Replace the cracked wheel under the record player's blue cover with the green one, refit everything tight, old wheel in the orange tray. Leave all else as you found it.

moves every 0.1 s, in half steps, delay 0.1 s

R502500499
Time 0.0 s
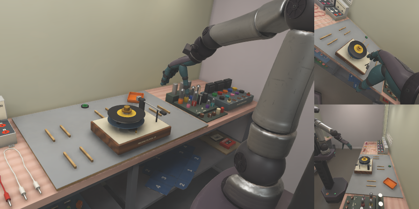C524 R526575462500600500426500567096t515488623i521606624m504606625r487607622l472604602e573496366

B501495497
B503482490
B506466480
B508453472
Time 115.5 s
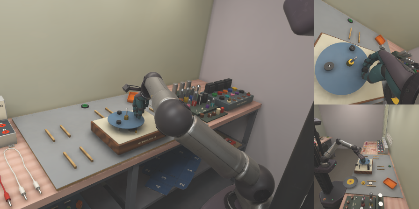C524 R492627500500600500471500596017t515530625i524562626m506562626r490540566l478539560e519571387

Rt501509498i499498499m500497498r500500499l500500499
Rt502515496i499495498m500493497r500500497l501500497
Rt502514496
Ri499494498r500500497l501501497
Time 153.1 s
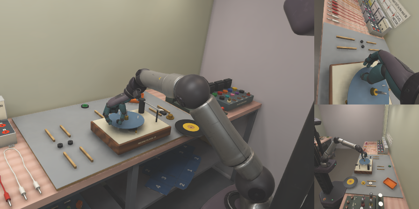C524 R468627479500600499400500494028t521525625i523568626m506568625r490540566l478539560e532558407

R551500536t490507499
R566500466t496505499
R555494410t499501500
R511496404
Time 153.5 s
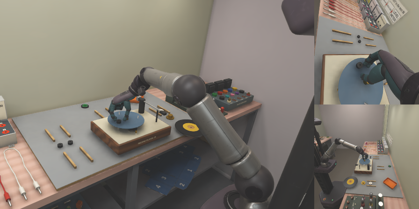C524 R474628487500600500400500494027t515526625i523568626m506568625r490540566l478539560e533558412

R467500439i500490499
R447502492m501491498
R451502535i500499499m500497499
R474500566i500501500m500499500
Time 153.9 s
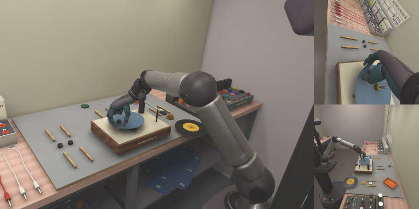C524 R472627475500600500400500494026t515526625i524567626m506568625r490540566l478539560e535554403

R495498585i500501500m500501500
R509498563t495504499
R521500503t494510498
R529498457501512502500t499503499i500501500
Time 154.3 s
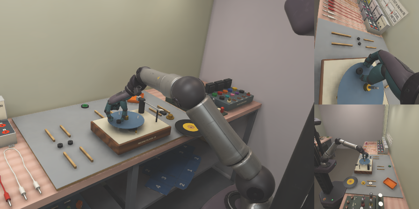C524 R469628487501600500400500494029t516524625i524567625m506567625r490540566l478539560e531561413

R526492453501534502500
R515496477500556500500t501499500
R505498496500570500500
R501498502500560500500t501510500i500489500m500489500
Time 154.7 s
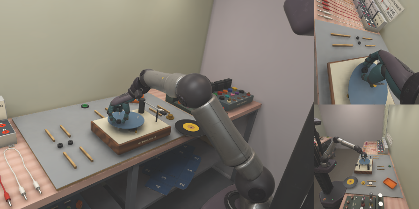C524 R472627481500600500400500510026t514527624i524568626m506568625r490540566l478539560e533556403

Rt501504499i500497499m500498499r500500499
R503498500t500503500i500496500m500497500r500501500
Rt500503499i500498499m500497499
Rt500510498i499493499m499493499r500500498l501500498
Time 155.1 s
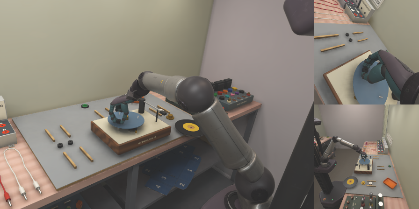C524 R472627481500600500407500536019t515530624i524563625m507564625r490540566l478539560e533555396

Rt501516495i499492497m499492497r500500497
Ri499493498l501500497
Rr500500497
R503498500500490500500t501512497i499495499m500495498r500500497l500500498
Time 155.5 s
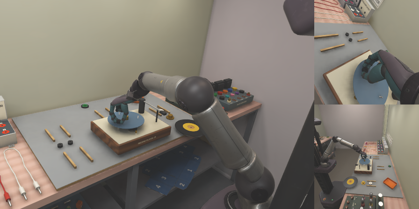C524 R472628482500600500407500535014t515531624i524560625m506561625r490540563l479539557e533555396

R503498500500472500500r500500497l500500498
R503496500500454500500r500500497l500500498
R503496500500446500500l500501498
R503496500501444502500t500513496r500501497l500501498
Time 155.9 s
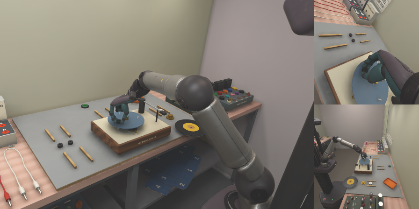C524 R472627481500600500403500523014t516531624i524560625m506560625r490540560l479540555e533555400

R503496500501444502500t498513496l500501498
R503494500498446501500i499494498l500501498
R503492500498450501500t495514495m500495498r499501499
R503492500498456501500t495516495i499493498m500494498l500501499
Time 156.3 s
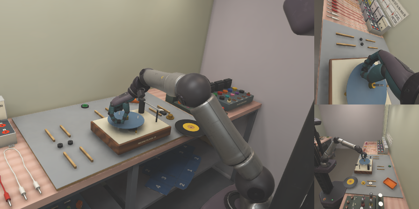C524 R472627482500600501400500490013t519531624i524560625m506560625r491541557l478541552e533557409

R503490500500458500500t494517494i499493497r499501499
R503492500500466500500m500493497r500501499
R501496502500478500500t498516495i499494498m500491496r500501499
hold
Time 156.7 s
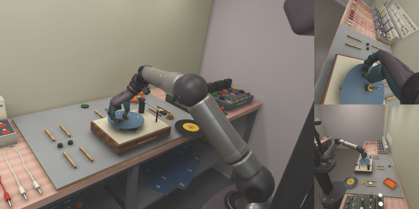C524 R472626481500600500406500466013t515532624i524558624m506562626r490542556l478542551e533560415

hold
hold
R501490502
R500480500500502500500
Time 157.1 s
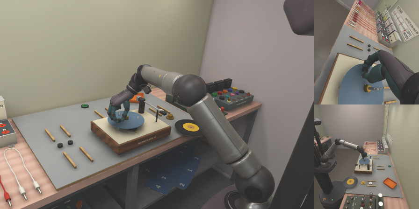C524 R472626481500600500408500461013t515532624i524558625m506562626r490543556l478542551e533560417

R487460500500510500500
R470450499500520500500t500513496i499497499
R433456498500540500500t500510497i499498499m500492496
R401474497500558500500
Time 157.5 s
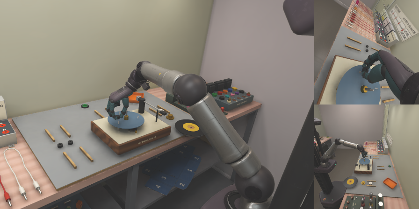C524 R470621482500600500406500466013t514532624i524558625m506562626r490543556l478542551e533560416

R375492497500572500500
R367504494501576502500t501512496i499497499m500491496
R369530490501572502500t501514496i499496499m500490496
R379560483501564502500t501516495i499495499
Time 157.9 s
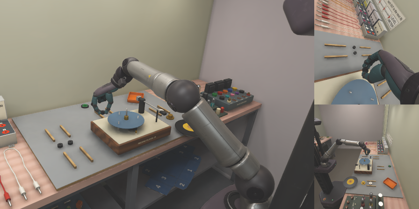C524 R451618481501600500400501502013t514532624i524558625m506562625r490543556l478542551e526564410

R407600479501544502500
R437622477501524502500i499495498
R465616480m499489495
R482596484
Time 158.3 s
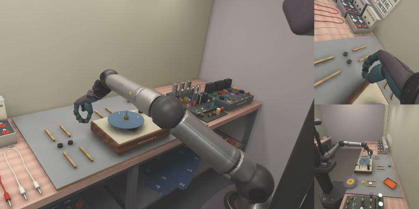C524 R433632478500600500405501531013t514532624i524558625m507562625r490543556l478542551e516576404

R491570489t501510497i499498499m499492496
R498554494
R502546499m500492497
R503540500e495512507
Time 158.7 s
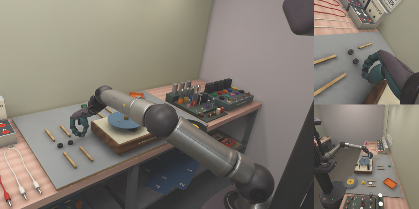C524 R430647476500600500405500532014t515532624i523559625m506562625r490543556l478542551e513581403

R503528500
hold
hold
Rt500512497i500497499
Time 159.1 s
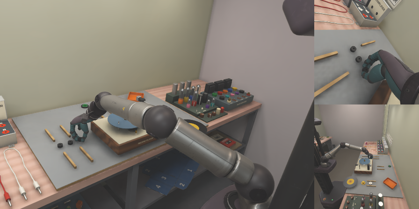C524 R430652476500600500405500532014t515532624i523559625m506562625r490543556l478542551e513582403

Rt500513496i500496499m500491496
Rt500511497m500493497
R503500500500504500500t500504499i499499500m500498499
R503498500500506500500t500499500i499502500m500501500
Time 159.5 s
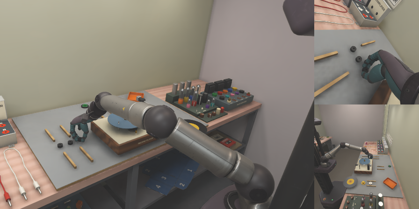C524 R430652476500600500405500532013t515532624i524558625m507562625r490543556l478542551e513582403

Rt500497500i499504500m500503500
Rt500495500i500506500m500505500
Rt500492500i500510500m500509500r500500503l501498503
R502494499t500494500m500506500r500499504l500499503
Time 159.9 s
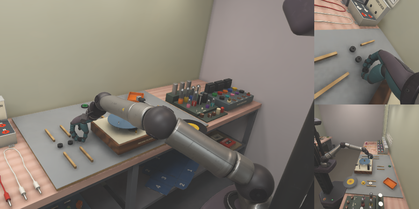C524 R430652476500600500406500534020t515528624i523562625m507565625r490543556l478542551e513583403

R503472497t500497500r500498507l500498505
R502444499i501502501r500500504l500499503
R503410500r500500504
R503388500r500500502l501500502
